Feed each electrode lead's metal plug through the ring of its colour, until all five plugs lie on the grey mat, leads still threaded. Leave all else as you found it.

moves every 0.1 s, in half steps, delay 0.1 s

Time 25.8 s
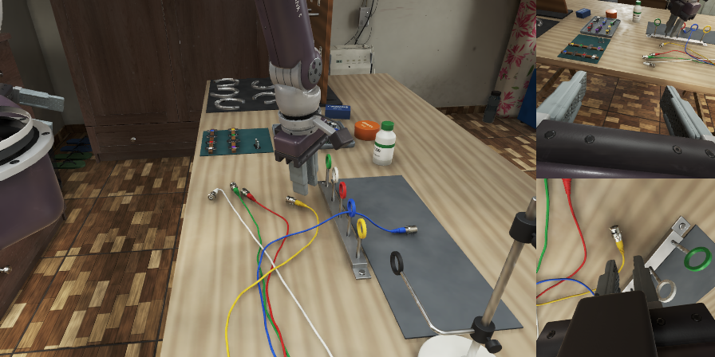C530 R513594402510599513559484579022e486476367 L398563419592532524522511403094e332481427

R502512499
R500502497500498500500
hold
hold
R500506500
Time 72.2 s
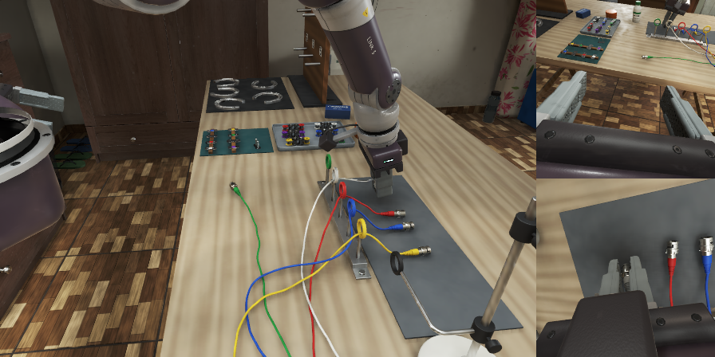C530 R554598408526594522513519403014e502496362 L398563419592532524522511403094e332481427

R528510499502490490500
R496510495502494493500
R481506493
R481506493500498500500
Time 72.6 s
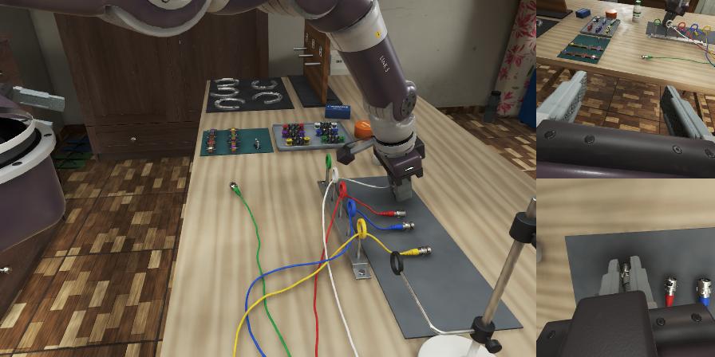C530 R561601408532591526522519404014e504501361 L398563419592532524522511403094e332481427

R486506496
R492504497
R497502497
hold
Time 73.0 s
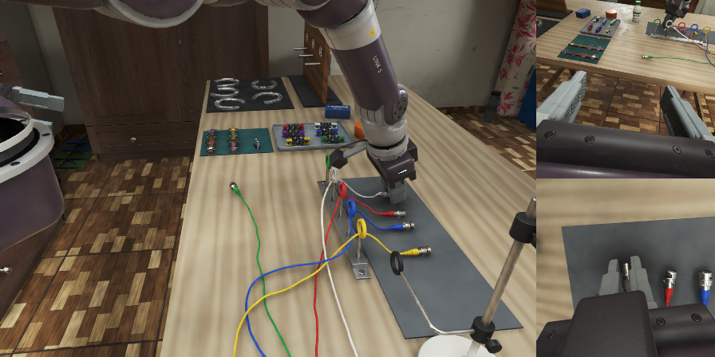C530 R558601408532591526523519405014e503500361 L398563419592532524522511403094e332481427

R497500497500500500510
R497500497500500500507
R500500497
hold
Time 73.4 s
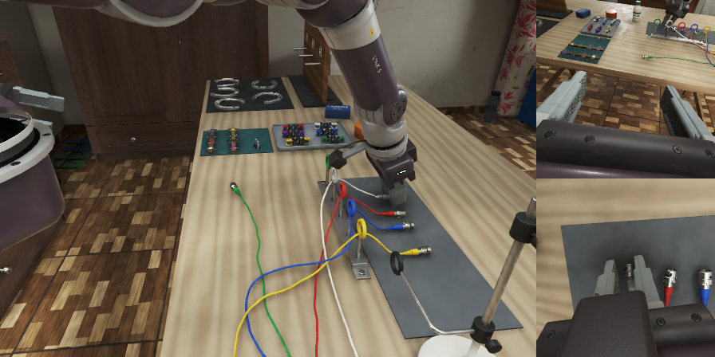C530 R558602407532591526523519405021e503499361 L398563419592532524522511403094e332481427

hold
hold
R499488498497496500500
R496470498496490498500
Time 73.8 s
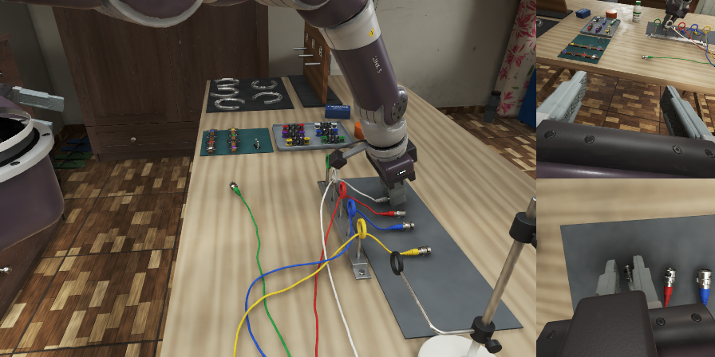C530 R558602407531591526523519405021e503500361 L398563419592532524522511403094e332481427

R489442499493480498500
R482420497487472498500
R467406499485462498500
R450408501483454496500
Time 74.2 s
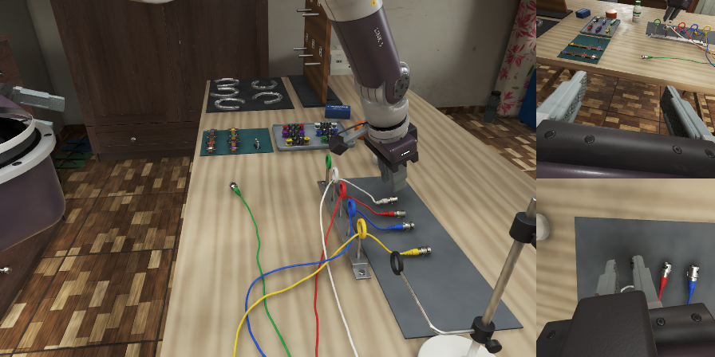C530 R556591407530592525535513407021e502489361 L398563419592532524522511403094e332481427

R429430504483446493500
R412460506483442493500
R397490507486442493500
R392508510489444494500
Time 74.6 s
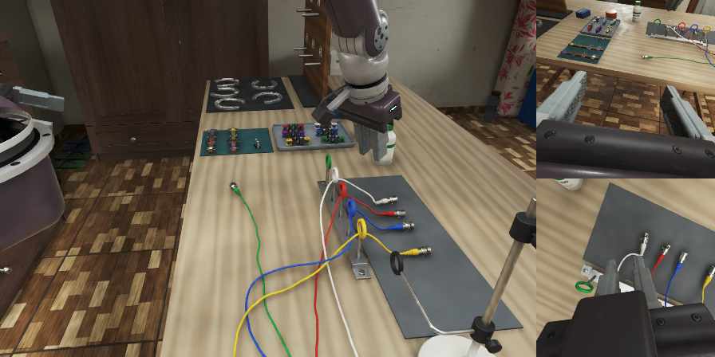C530 R542577408525594524567501426021e495472362 L398563419592532524522511403094e332481427

R386518510491444492500
R389520510491444492500
R388522508491442492500
R386522510492440491500
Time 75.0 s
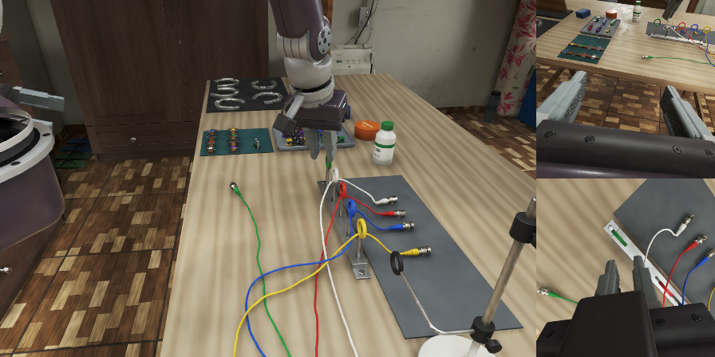C530 R519580410521594526591491459021e486467366 L398563419592532524522511403094e332481427

R387522511492440491500
R389524510491440492500
R394530510488442495500
R407534510482444497500
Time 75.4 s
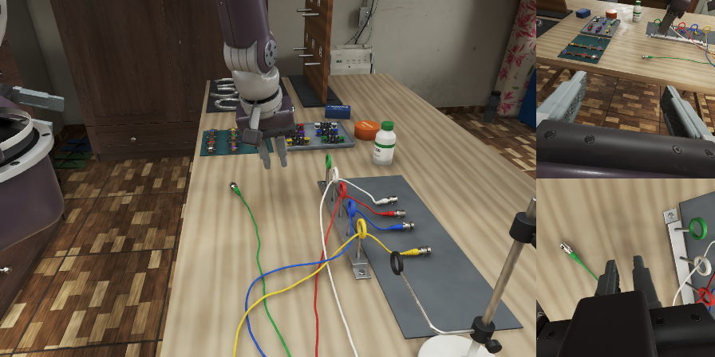C530 R497585412516595528599483502021e476467372 L398563419592532524522511403094e332481427

R429542507476450503500
R453544504471462507500
R474536501475476508500
R490522501484488506500
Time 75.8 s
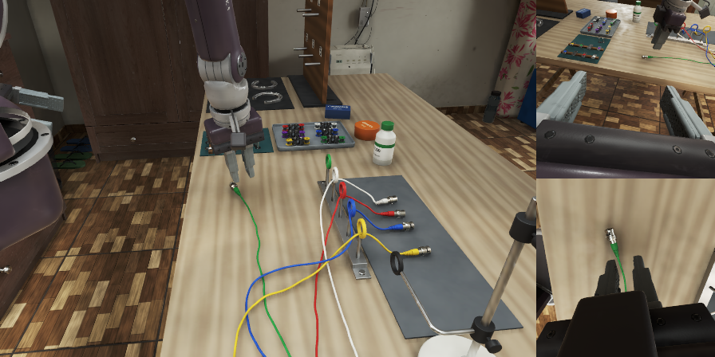C530 R482594414507599516591487538021e469473379 L398563419592532524522511403094e332481427

R499510498493494504500
hold
R500498497500500500500
hold
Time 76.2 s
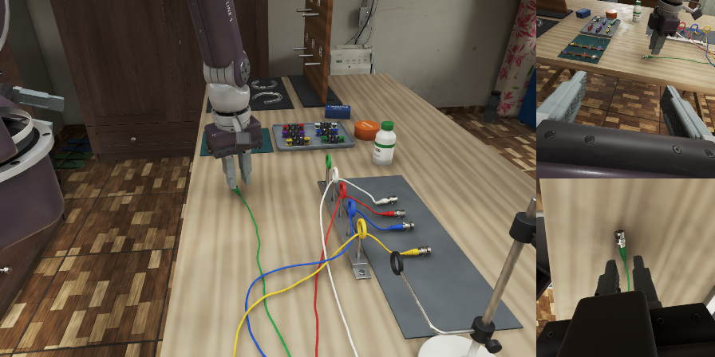C530 R481597414503600508589494545021e469477381 L398563419592532524522511403094e332481427

hold
R500506497
R500516497
R500524497
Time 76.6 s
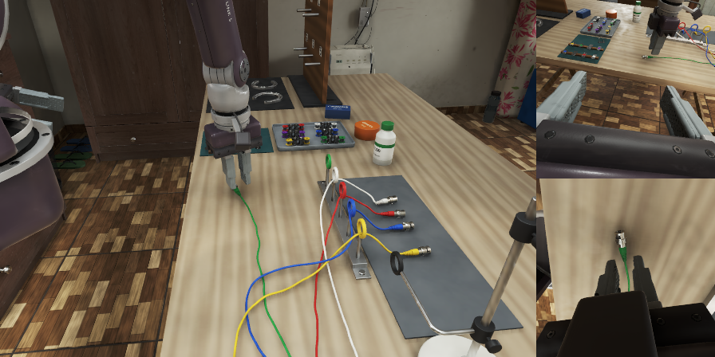C530 R481597414503600508589493545021e469478381 L398563419592532524522511403094e332481427

R500526497
R500524497
R500518497
R500510497
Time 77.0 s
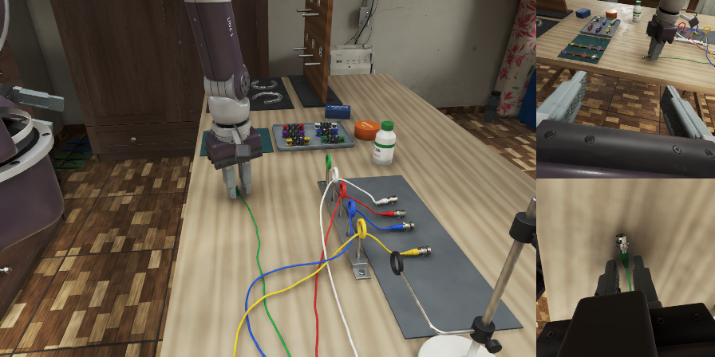C530 R481603414503600508589494545021e469483382 L398563419592532524522511403094e332481427

hold
hold
R500498497500498500479
hold
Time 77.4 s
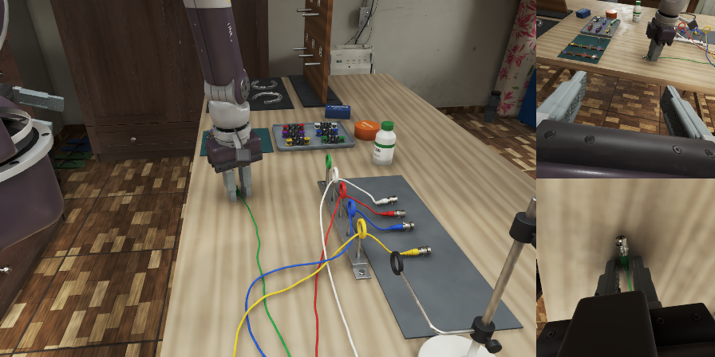C530 R481604414503600508589493545021e469484383 L398563419592532524522511403094e332481427

hold
hold
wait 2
R502490499504506499500
R502478499511512498500
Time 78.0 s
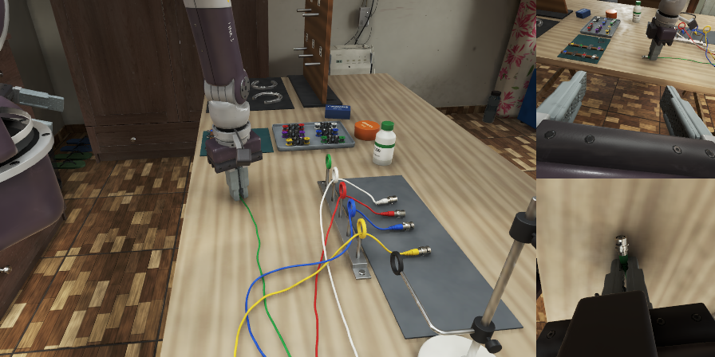C530 R481604414503600508589493545008e469484383 L398563419592532524522511403094e332481427

R502460499523520496500
R502446499530530495500
R508442501530542498500
R517448504525550504500
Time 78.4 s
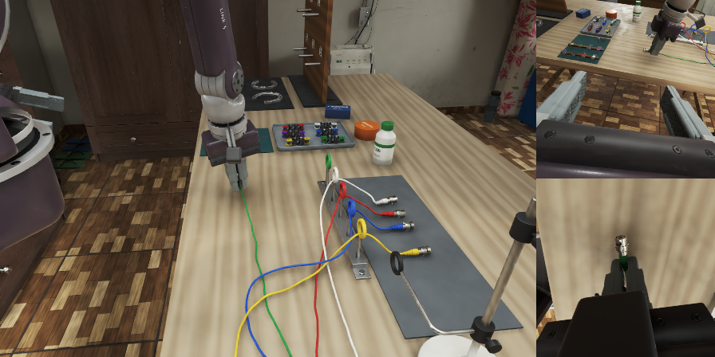C530 R481597414509597522594485530008e468476380 L398563419592532524522511403094e332481427

R526464509515554511500
R533482511506556516500
R536490514502558517500
R537492512500558516500
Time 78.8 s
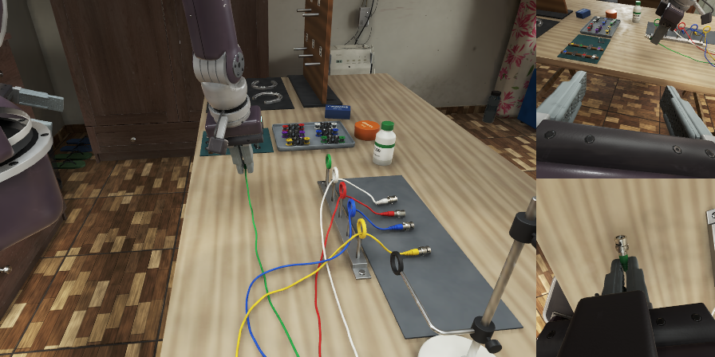C530 R486589416512595529599490491008e470470376 L398563419592532524522511403094e332481427

R537492512500558516500
R536492511499556517500
R537492512499558514500
R537492512499558514500
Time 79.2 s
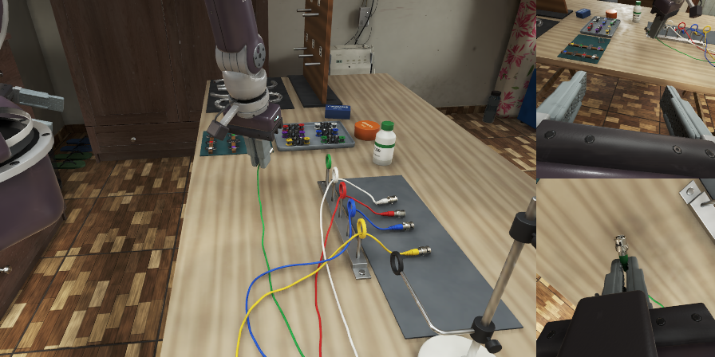C530 R493588419511596524587502451008e473471376 L398563419592532524522511403094e332481427

R537494512499558514500
R537492512499558514500
R538492510498560513500
R537492512498558510500
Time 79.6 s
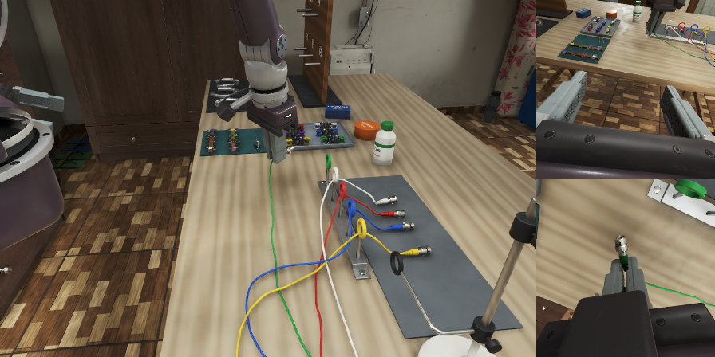C530 R501587422510598518558509419008e477474376 L398563419592532524522511403094e332481427

R536494508496556511500
R535496504496550511500
R530504482491536511500
R525510462487520509500
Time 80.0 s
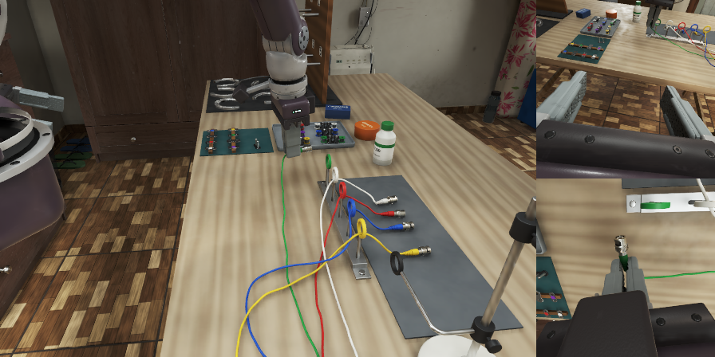C530 R509586424507599511520510403008e481479376 L398563419592532524522511403094e332481427

R520510459488508508500
R514508467490504506500
R505504482
hold
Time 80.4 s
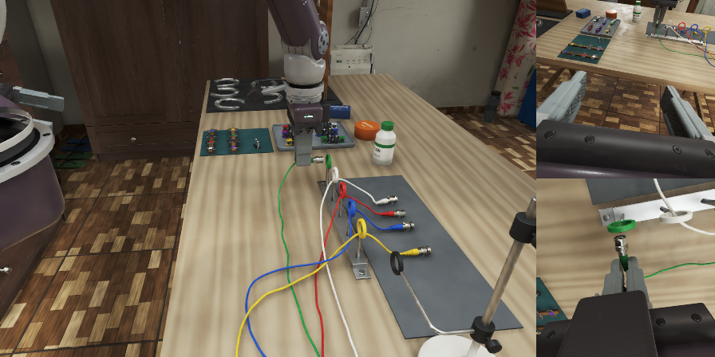C530 R513588417502600503510502401008e485482374 L398563419592532524522511403094e332481427

hold
R500498497500500500500
R506500498
R517500498498498501500
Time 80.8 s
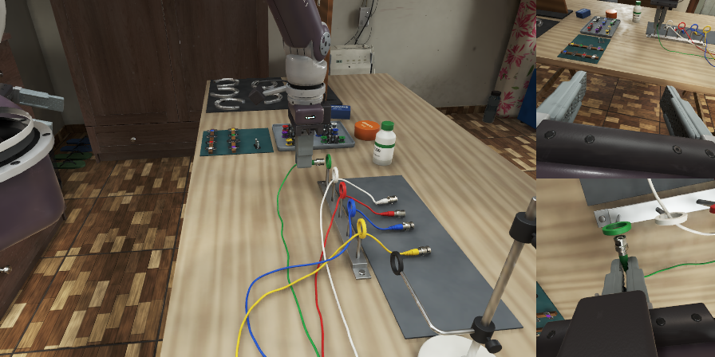C530 R513588417501600501510501400008e485483374 L398563419592532524522511403094e332481427

R527500500497498503500
R533500501497496503500
R530502501497496503500
R518504500
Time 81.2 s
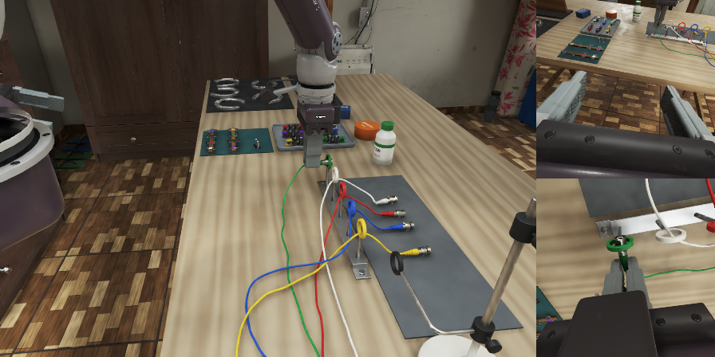C530 R518589417499600499511499401008e488487374 L398563419592532524522511403094e332481427

R507506499
hold
hold
R500498497
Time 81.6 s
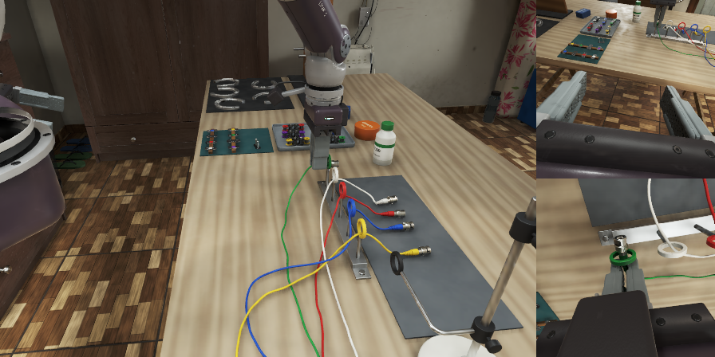C530 R521590418499600499512499401008e489491374 L398563419592532524522511403094e332481427

hold
hold
R500498497500500500528
hold
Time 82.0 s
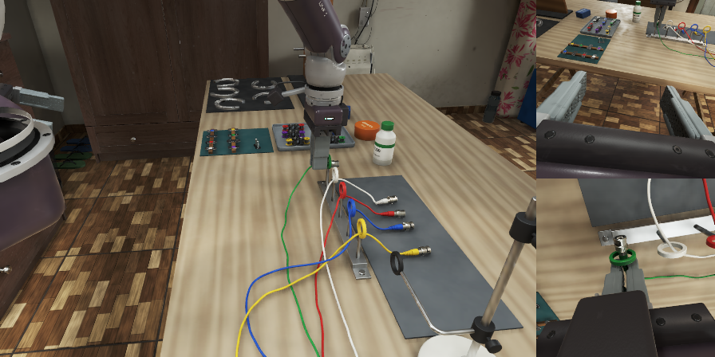C530 R521590417499600499512499401008e489491374 L398563419592532524522511403094e332481427

hold
hold
R502498499502500499500
R508500501506500495500
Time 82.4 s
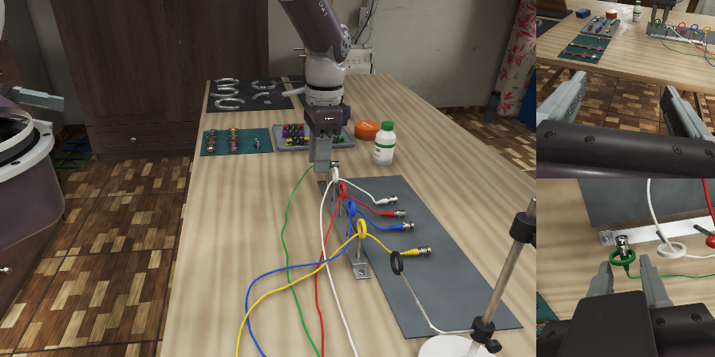C530 R521590417499600499512499401036e489491374 L398563419592532524522511403094e332481427

R518500500512502492500
R535498501519504486500
R545496503525506480500
R541496501523506480500
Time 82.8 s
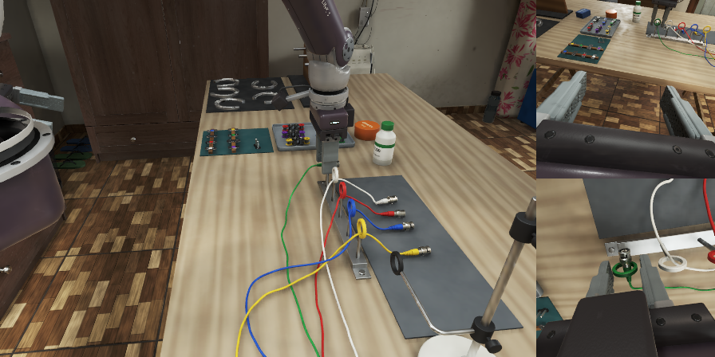C530 R526590418507599509510508401036e490488372 L398563419592532524522511403094e332481427

R528498502517504485500
R514498501
R506496500503500497500
R500498497
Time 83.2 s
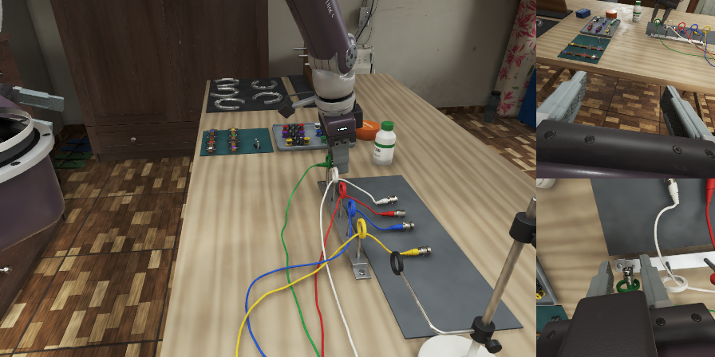C530 R531590419515597518509517402036e492485370 L398563419592532524522511403094e332481427

hold
R500498497500500500464
hold
hold
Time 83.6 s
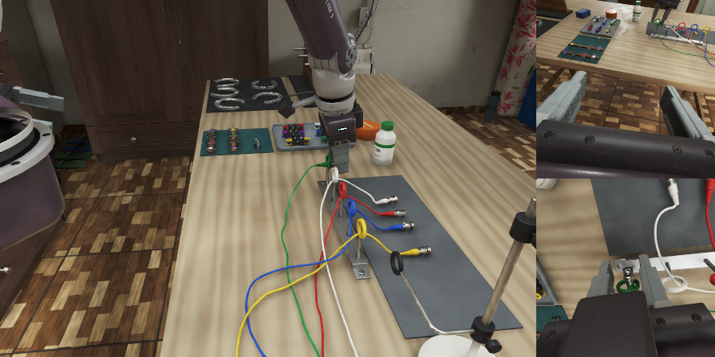C530 R531590419516597518509517402019e492485370 L398563419592532524522511403094e332481427

hold
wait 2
R511498498500502500500
R527496500500504500500
R549496502502506499500
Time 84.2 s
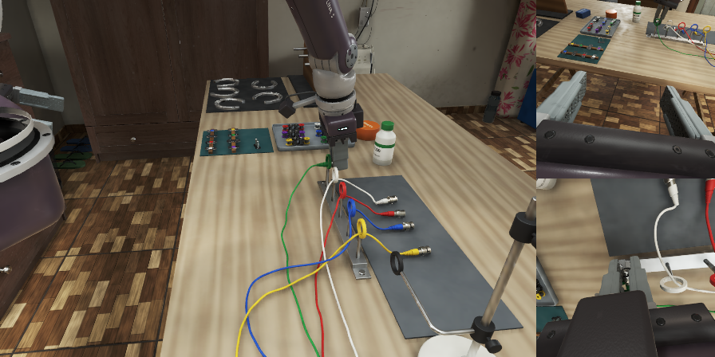C530 R532590419516597518509517402014e492486370 L398563419592532524522511403094e332481427

R565502501503506497500
R574514496505504493500
R574530494506502489500
R569544490508498485500
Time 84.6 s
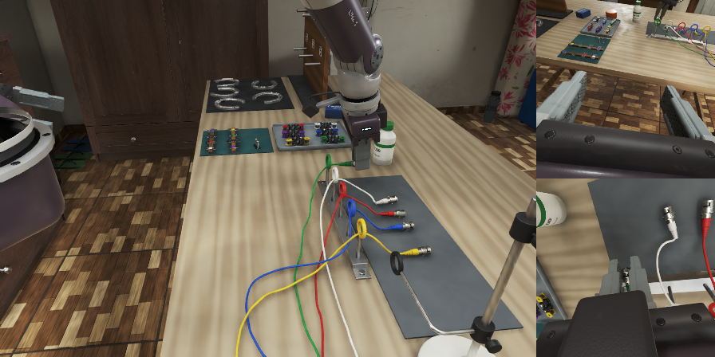C530 R545591419518597519505518402014e497494368 L398563419592532524522511403094e332481427

R557550490510496484500
R542540493
R524526497503500495500
R511512498502500496500
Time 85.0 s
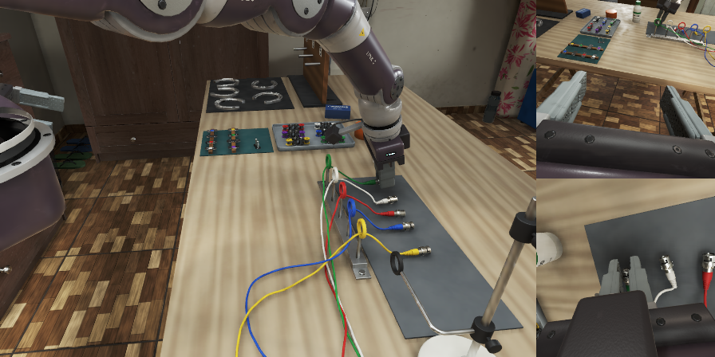C530 R557600418525594523509522403014e500508364 L398563419592532524522511403094e332481427

hold
hold
hold
hold
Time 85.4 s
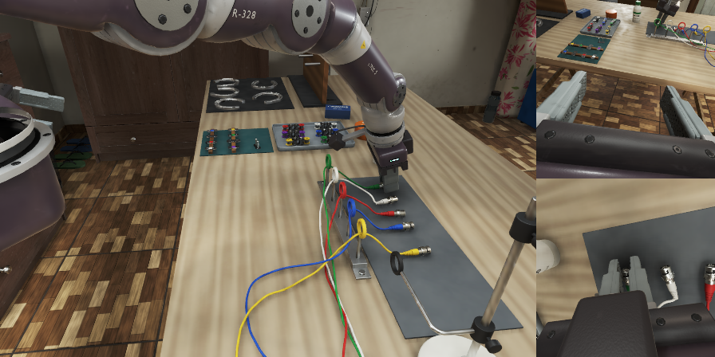C530 R559602418527593524509522403014e500511364 L398563419592532524522511403094e332481427

R499498498500500500517
hold
hold
hold
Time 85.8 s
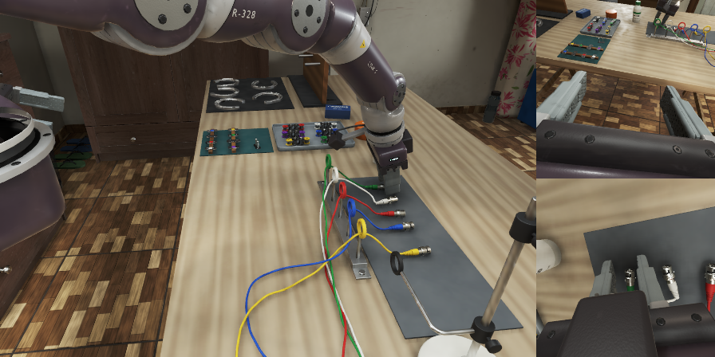C530 R559602418527593524509522403030e500511364 L398563419592532524522511403094e332481427

R500498497
R497490497
R495476497
R492454497
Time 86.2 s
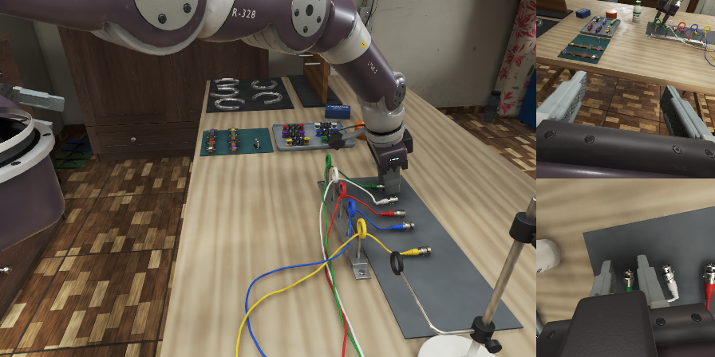C530 R558601418527593524509522403031e500510364 L398563419592532524522511403094e332481427

R488436495500498500500
R478424490
R467418484
R455420473501498502500
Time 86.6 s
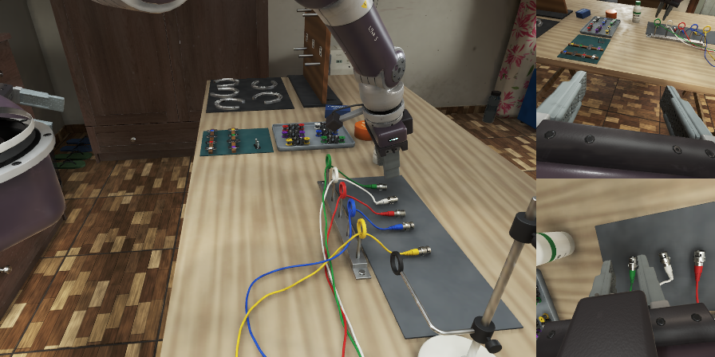C530 R556589417527593525510523403031e500494364 L398563419592532524522511403094e332481427

R447424467
R447432464498498501500
R454444469
R467460478498498501500
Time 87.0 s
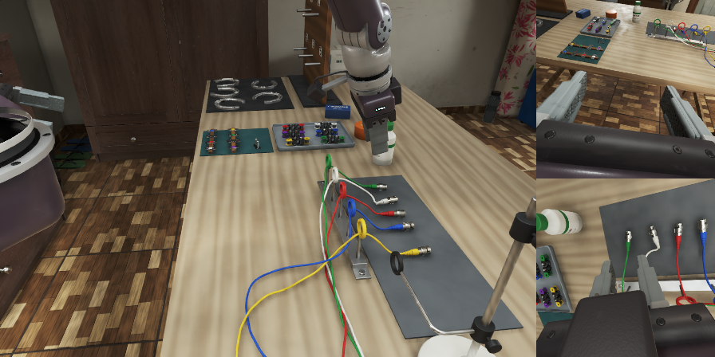C530 R546574411527593526511523403031e495472361 L398563419592532524522511403094e332481427

R480474486
hold
R497496497
hold
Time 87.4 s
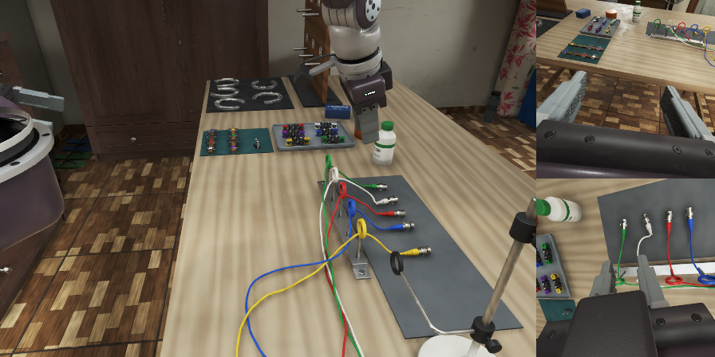C530 R541568408527593525512523403031e491465359 L398563419592532524522511403094e332481427

hold
hold
hold
hold
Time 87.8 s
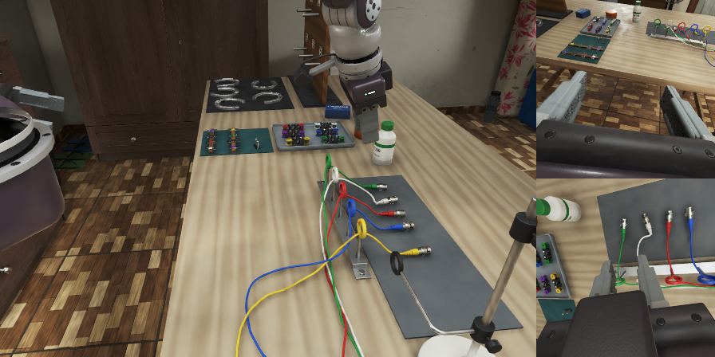C530 R541568408526593525512523403031e492465359 L398563419592532524522511403094e332481427

hold
hold
hold
hold
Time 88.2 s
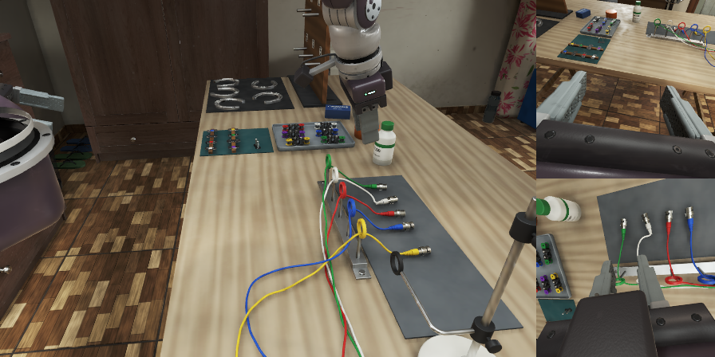C530 R541568408526593525512523403031e492465359 L398563419592532524522511403094e332481427

done
